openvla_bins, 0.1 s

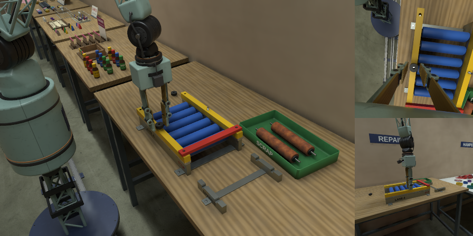R -69 14 1112, 10 84 54, 87 -33 36, 42. Base. Camera 715, -10 -84 -54

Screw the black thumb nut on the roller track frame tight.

128 128 128 125 103 112 62 128 128 128
